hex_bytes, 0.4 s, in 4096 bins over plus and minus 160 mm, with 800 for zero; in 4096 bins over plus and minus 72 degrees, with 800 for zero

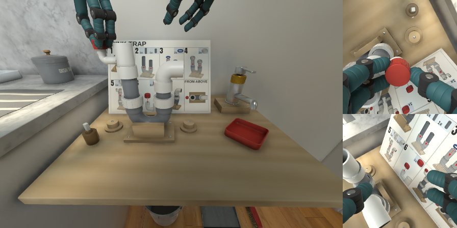R 18 -47 365, -60 70 39, 55 0 84, 62, tips 0 -40 145, 12 38 146, -12 39 146. L -163 -4 318, 0 100 -1, -79 0 61, 19, tips 0 18 145, 12 -18 147, -12 -18 146. Base. Head 1 31. Camera 257, 0 51 86, 100 0 0

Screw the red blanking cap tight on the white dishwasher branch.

8008008008008008008128008008008008008008008008007EB7FC8057FF801DA3F7B8007D87EC8008217F080082A7EC800800800800800
